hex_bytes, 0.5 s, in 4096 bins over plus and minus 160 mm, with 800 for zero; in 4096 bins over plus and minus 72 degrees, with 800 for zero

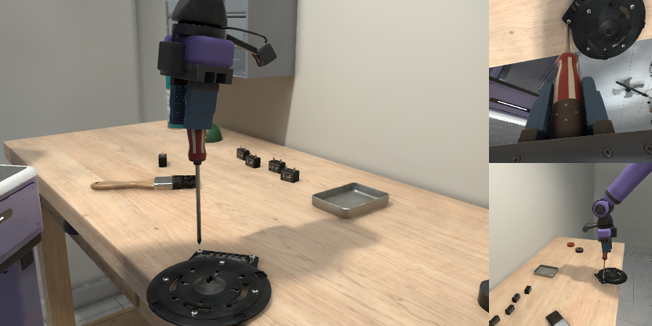R -70 121 602, -11 99 -9, 61 0 -79, 27. Camera 331, 0 29 96, 100 -1 0

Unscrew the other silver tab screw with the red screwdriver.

81D7B77F88FE806E28D02
